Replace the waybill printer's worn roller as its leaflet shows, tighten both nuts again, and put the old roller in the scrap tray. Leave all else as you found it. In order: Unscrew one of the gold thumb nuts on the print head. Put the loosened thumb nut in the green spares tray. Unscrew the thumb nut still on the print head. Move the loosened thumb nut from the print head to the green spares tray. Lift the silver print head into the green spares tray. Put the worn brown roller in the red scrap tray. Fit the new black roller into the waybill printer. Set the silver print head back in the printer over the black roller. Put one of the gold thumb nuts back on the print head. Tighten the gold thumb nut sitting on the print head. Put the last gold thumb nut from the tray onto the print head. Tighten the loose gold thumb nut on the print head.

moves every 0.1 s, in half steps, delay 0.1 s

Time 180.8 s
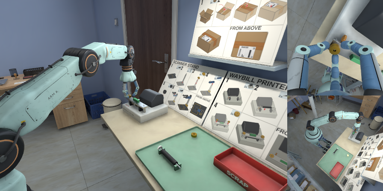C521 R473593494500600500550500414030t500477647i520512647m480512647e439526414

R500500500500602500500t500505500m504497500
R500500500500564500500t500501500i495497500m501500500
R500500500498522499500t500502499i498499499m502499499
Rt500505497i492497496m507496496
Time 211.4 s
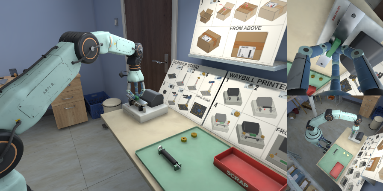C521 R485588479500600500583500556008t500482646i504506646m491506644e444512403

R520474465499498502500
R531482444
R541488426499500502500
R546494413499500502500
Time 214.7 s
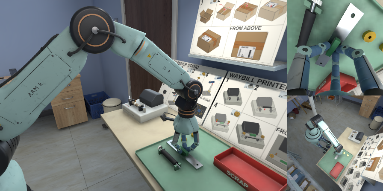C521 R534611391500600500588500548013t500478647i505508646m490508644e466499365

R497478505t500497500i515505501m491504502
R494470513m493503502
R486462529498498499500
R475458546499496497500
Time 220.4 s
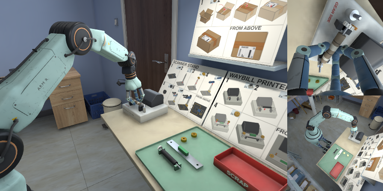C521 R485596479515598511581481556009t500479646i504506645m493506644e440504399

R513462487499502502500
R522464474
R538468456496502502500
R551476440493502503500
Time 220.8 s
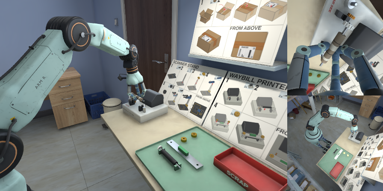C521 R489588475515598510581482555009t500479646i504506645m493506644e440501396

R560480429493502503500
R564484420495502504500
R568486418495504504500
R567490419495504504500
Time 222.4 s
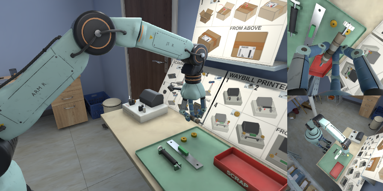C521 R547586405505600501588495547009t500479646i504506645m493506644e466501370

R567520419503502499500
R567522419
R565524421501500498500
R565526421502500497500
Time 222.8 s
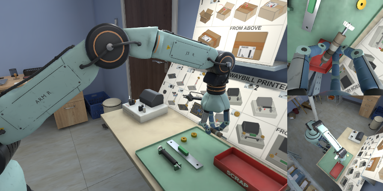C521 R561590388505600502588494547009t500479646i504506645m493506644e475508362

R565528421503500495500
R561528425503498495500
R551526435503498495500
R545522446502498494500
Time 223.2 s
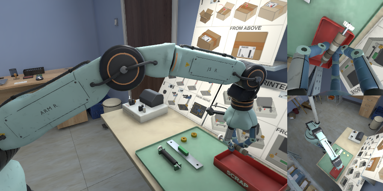C521 R575596371508600505588491547009t500479646i504506645m493506644e484520354

R532514461500498496500
R519510479
R508504491501500498500
hold
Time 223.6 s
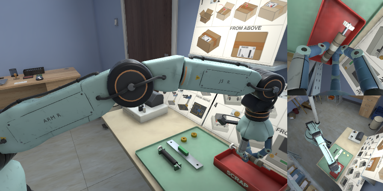C521 R581599364510599506587489548009t500479646i504506645m493506644e489528349

R500500500
hold
hold
R500506500
R502514501
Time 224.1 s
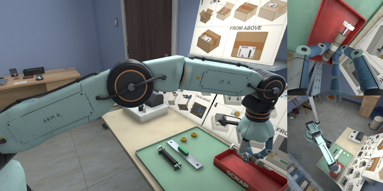C521 R581599364510599506587488548009t500479646i504506645m493506644e489528349

R502524501
R503530502
R504536500
R503540499
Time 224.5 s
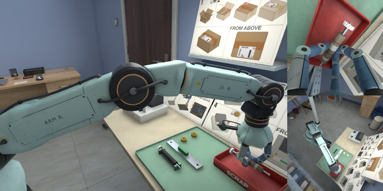C521 R582604364510599506587488548009t500479646i504506645m493506644e490530349

R500536500
R500528500
R500520500
R500512500
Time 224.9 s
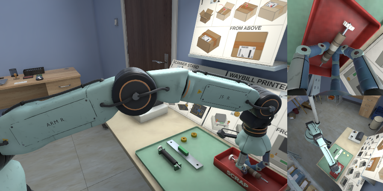C521 R582612364510599506587488548009t500479646i504506645m493506644e491533350

R500506500
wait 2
Rt500516492i484487487m516491489
R500498500t500506498i494495496m506497497
R500496500t500499500i501500500m499500500
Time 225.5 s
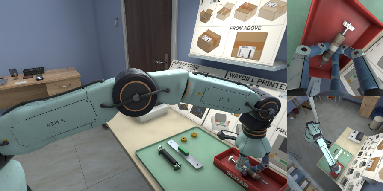C521 R582613364510599506587488548009t500478646i504506645m493506644e491534350

R500496500t500497500i503502500m497501500
R500492500t500496500i504502500m496502500
R500486500t500492499i515507500m489505501
R500478500t500493500i515506501m489505502
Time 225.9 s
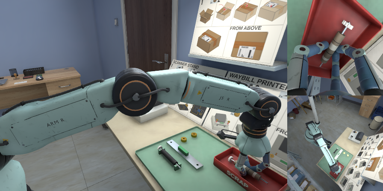C521 R582612364510599506587488548016t500474647i506507645m490507644e491533350

R498470499t500498500m491504502
R492462502t500505500i507502501m495502501
R482458505t500504500i504501501m496502501
R464462512499502502500
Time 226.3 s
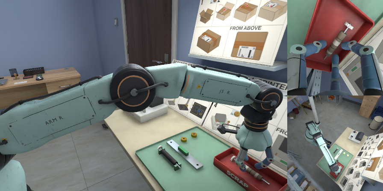C521 R581606364510599506587488548036t500470646i521513646m480512646e490530350

R443468518501504503500
R422474526i501500500
R406482527502502501500
R397488531
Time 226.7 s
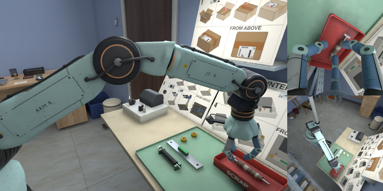C521 R570599368510599506588488546037t500473646i523514647m477513647e481512352

R394494531501502498500
R394502531500500496500
R395508530500498496500
R395512530503498495500
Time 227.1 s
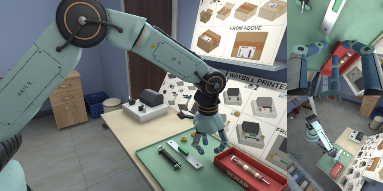C521 R547598375513599507588485545038t500473646i523513647m477513647e464493355

R399516530503498495500
R412516526502496497500
R428516523501496498500
R452512515501498498500
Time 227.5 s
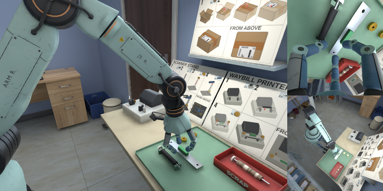C521 R526601381517598509586480547038t500473646i523513647m477513647e451483357

R470508509
R486504503
hold
R500500500
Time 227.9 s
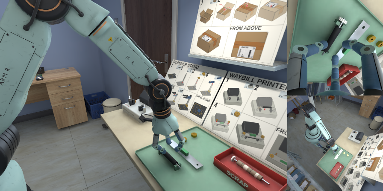C521 R518602383518598510586479547038t500473646i523513647m477513647e447481357

hold
R500502500
R502508501
R503514499
R503522499
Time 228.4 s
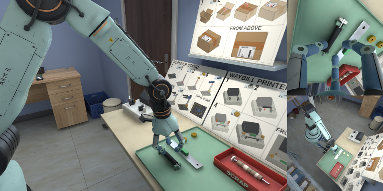C521 R518603383518598510586479547038t500473646i523513647m477513647e447482358

R503530499
R503532502
R502530501
R500520500
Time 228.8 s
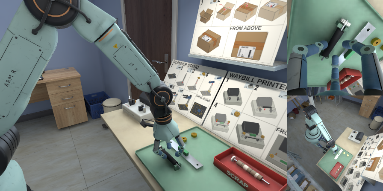C521 R519609383518598510586480547038t500473646i523513647m477513647e451484359

R498514499t500504500i495497500m504497500
R500508500
Rt500505500i495497500m504497500
Rt500504500i495497500m505497500
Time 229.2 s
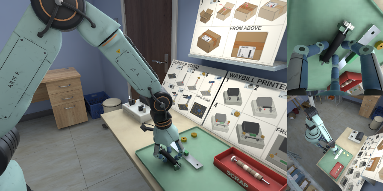C521 R519613383518598510586480547032t500475646i520512647m479512647e453486360

R500500500t500505500i495497500
Rt500499500i495497500m505498500
Rt500499500i499499500m505497500
Ri500500499m505497499
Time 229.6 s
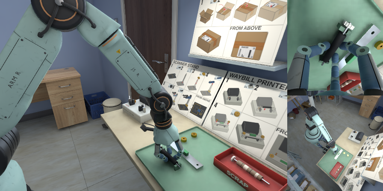C521 R519613383518598510586480547024t500478647i516509647m483510647e453486360

Rm505496499
Rm506496499
Rt500509497i489494495m510494495
Rt500517493i480488489m518489488
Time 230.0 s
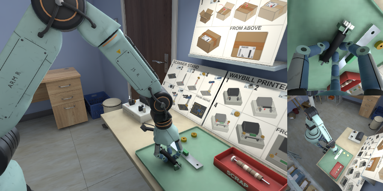C521 R519613383518598510586480547022t500477647i516509647m487508647e453486360

Rt500523489i474485483m524484481
Rt500522488i482486487m518484484
Ri482486486m519485484
Rt500521489m518487486
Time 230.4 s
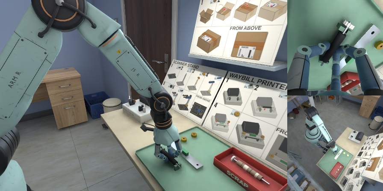C521 R519613383518598510586480547008t500479646i506506643m495505643e453486360

hold
hold
R500494500
R500488500
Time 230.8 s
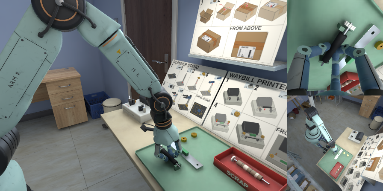C521 R519613383518598510586480547006t500480646i506505643m495505643e453486360

R499480502
R498474506
R494468517502498501500
R488464533
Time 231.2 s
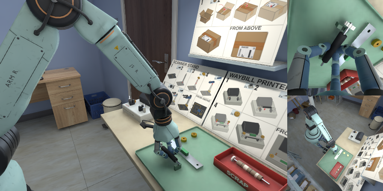C521 R519610384518598510586479547007t500480646i505506643m495505643e451484359

R482462553502496501500
R478462571501494503500
R473466582502494504500
R467468591502492504500m518488485
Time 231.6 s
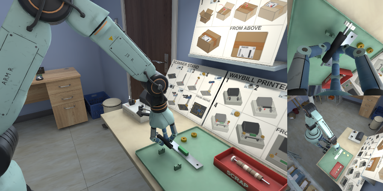C521 R515601395517598511584480550007t500480646i505506643m495505643e446481361

R467470595501492503500
R469474596501492503500
R468476598501494503500
R466478597501494503500m518488486
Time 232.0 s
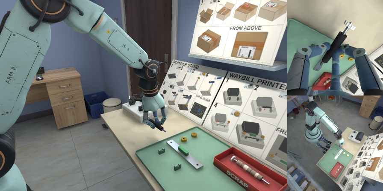C521 R508594415514598513582482554007t500480646i506506643m495504643e442482366

R466482597
R466484600500496500500
R465484601
R468484598500498500500
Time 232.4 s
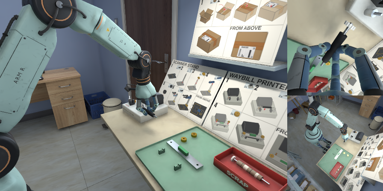C521 R501590434512598513581483557006t500480646i506505643m495505643e441485374

R468488598
R466490600501500498500
R465496599502502497500
R467504595500502496500
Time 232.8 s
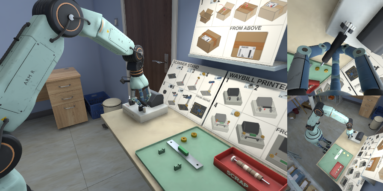C521 R493587458513598512580483558006t500480646i505505643m495505643e441491384

R472512580499502497500
R478514564501502498500
R486514543501502498500
R491514525
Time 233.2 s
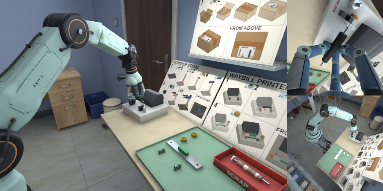C521 R486589476515598511580481556006t500480646i505505643m495505643e439499395

R498508511
R501502503500500500500
hold
hold
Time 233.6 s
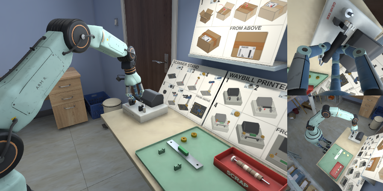C521 R485591479516598511581481556006t500480646i505505643m495505643e439502398

hold
R499504497502498501500
R499508497
R500510500502496501500
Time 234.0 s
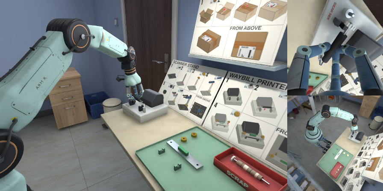C521 R485591479515598511580481557006t500480646i505505643m495505643e440502398

R500512500502496501500
R499512497
R498510499500498500500
R500510500
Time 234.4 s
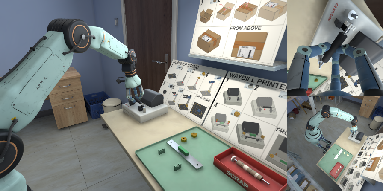C521 R485594479514598512579481558006t500480646i505505643m495505643e440502398

R500512500
R500512500
R500510500
R500510500
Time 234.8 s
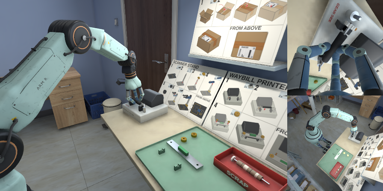C521 R485596479514598512579481558006t500480646i505505643m495505643e440503398

R500512500
R500512500
R500512500
R500510500
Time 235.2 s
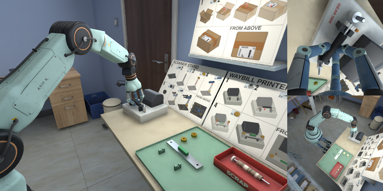C521 R485599479514598512579481558006t500480646i506505643m495505643e441504399

R500510500
R500510500
R500510500
R500506500
